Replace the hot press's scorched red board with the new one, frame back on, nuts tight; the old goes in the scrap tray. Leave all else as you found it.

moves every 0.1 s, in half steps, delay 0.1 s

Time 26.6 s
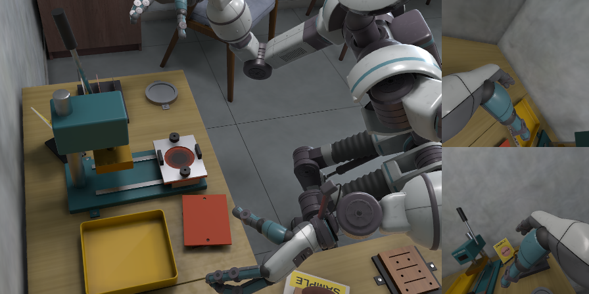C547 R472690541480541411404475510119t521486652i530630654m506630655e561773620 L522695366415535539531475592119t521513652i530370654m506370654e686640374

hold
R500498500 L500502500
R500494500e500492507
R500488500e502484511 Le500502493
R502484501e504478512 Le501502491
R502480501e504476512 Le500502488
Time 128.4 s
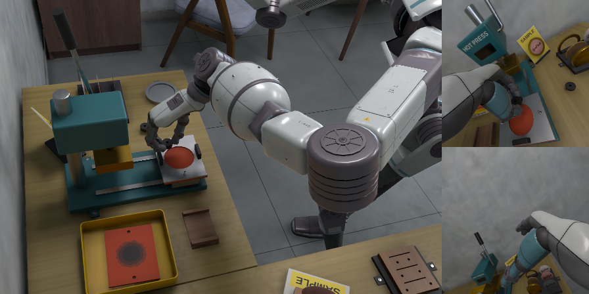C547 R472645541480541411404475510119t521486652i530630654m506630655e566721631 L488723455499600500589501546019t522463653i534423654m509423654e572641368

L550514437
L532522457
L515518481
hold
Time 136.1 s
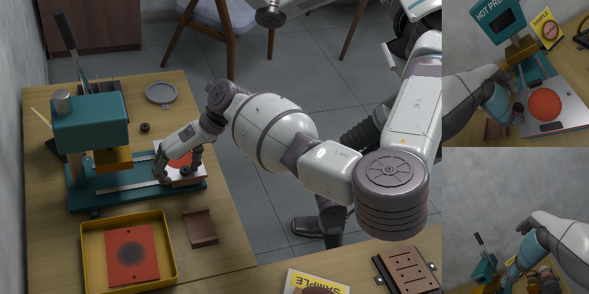C547 R472645542480541411404475510119t521486652i530630654m506630655e566721631 L493731441500600500589500546056t520483653i533407654m509407655e583643362

L494500465t499493499
L481500467t500492499e514490493
L470500481t502491499
L462500500t503493500
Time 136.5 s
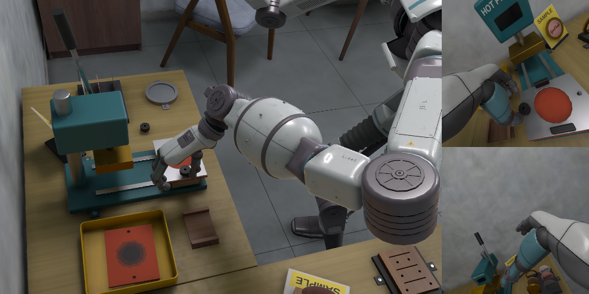C547 R473645541480541411404475510119t521486652i530630654m506630655e566721631 L491731435500600500589500546052t517479653i533407654m509407655e585642361

L466502516t505494500
L474500529
L490500538t507501501
L507500540500500500500t507505501
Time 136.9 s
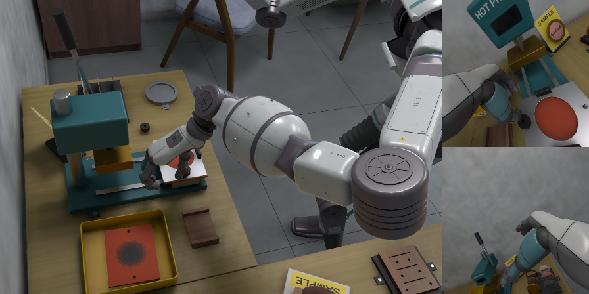C547 R472645541480541411404475510119t521486652i530630654m506630655e566721631 L485731437500600500589500546042t519469652i533407654m509407655e579642364

L524502532t505508501
L536504518t502511501
L539504499t498511501
L536502480t496510501
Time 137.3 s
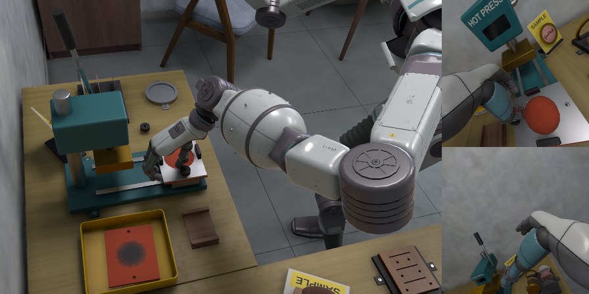C547 R472645542480541411404475510119t521486652i530630654m506630655e566721631 L489731443500600500589500545046t528473653i533407654m509407655e579643364

L526502467t493508501
L510504459t491502500
L491504461t491497500
L476504471t494494499e503492499
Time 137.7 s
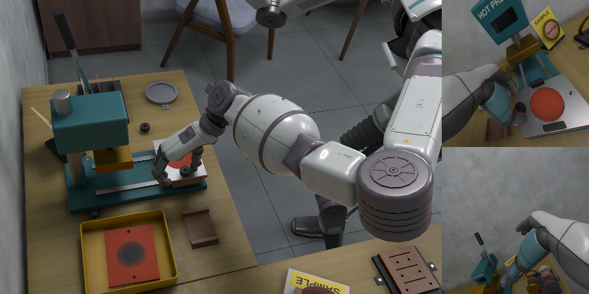C547 R473645541480541411404475510119t521486652i530630654m506630655e566721631 L493731437500600500589500546059t522486654i533407654m509407655e585643361

L472496484t497492499
L483486494t500492500
L496478502t503493500
L506476506t504494500
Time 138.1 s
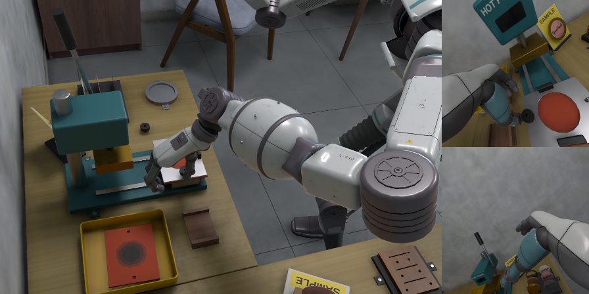C547 R472645541480541411404475510119t521486652i530630654m506630655e566721631 L489730434500600500589500545052t516479653i533407654m509407655e585641361

L515482514t505496500
L526490526t503500500
L532496535t502502500
L536498540
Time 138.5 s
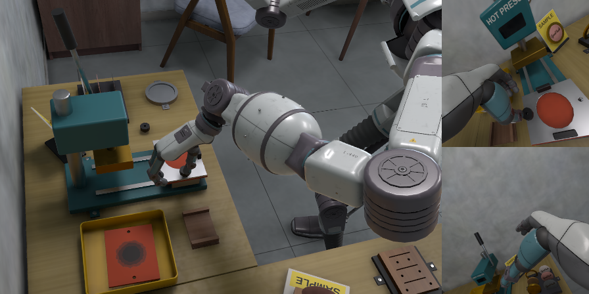C547 R472645541480541411404475510119t521486652i530630654m506630655e566721631 L492726438500600500589500545048t521475653i533407654m509407655e585641361

L528500530t500502500
L515502517
hold
hold
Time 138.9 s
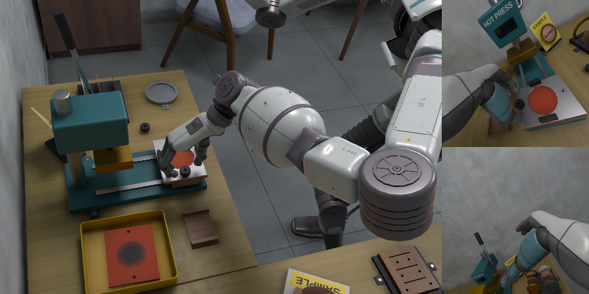C547 R472645542480541411404475510119t521486652i530630654m506630655e566721631 L497726443500600500589500546050t521477653i533407654m509407655e584642361

hold
L500510500500484500500t500499500i500501500m500502500
L500520500500470500500t500495500i500504500m500505500
L499524502500462500500m500505500e452506526
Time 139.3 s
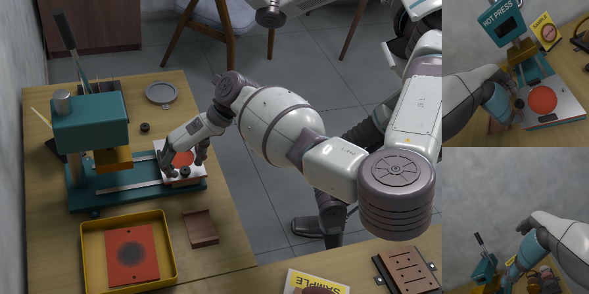C547 R472645541480541411404475510119t521486652i530630654m506630655e566721631 L497728443500600500586500552049t521477653i533407654m509408655e581643363

L497520501498458499500t500496500i500504500m500505500e449504527
L499510502498446499500t500497500i500504500m500504500
L500504500498434499500t500499500i500501500m500501500
L499500502497428501500t501494499i500502500m500503499
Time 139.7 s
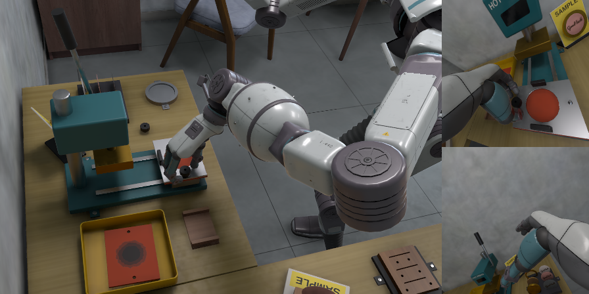C547 R472645541480541411404475510119t521486652i530630654m506630655e566721631 L497731443500600501564499577038t521472653i533413654m509414655e570645369

L497500501497428501500t500499500m500501500
L499500502498428499500t500498500m500502500e444514543
L500500500498432499500t500494499i500504499m500503499e447492542
L500498500498454499500t499500500i501500500m499500500
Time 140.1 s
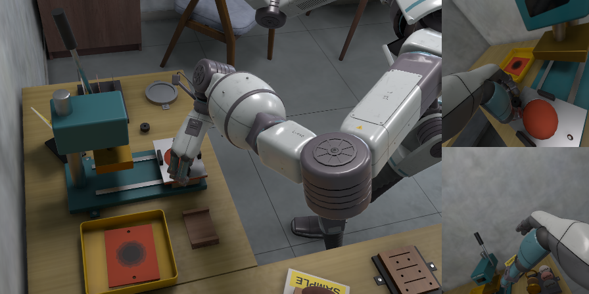C547 R472645541480541411404475510119t521486652i530630654m506630655e566721631 L497731443499600501519499598034t522469653i533414654m509415654e559647377

Lt500502500i500500501m500498500
L500500500t500504501i500499501
hold
hold
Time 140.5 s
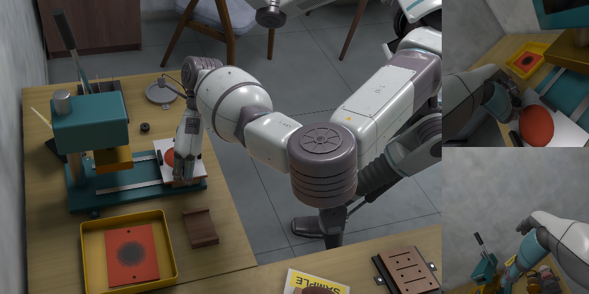C547 R472645541480541411404475510119t521486652i530630654m506630655e566721631 L497731443500600500505500600035t521470653i534414655m509414654e557646379

Lt500497500i500505500m500503500
Lt500494500i500506500m500504500
Li500506500m500504500
Lt500495500i500506500m500504500
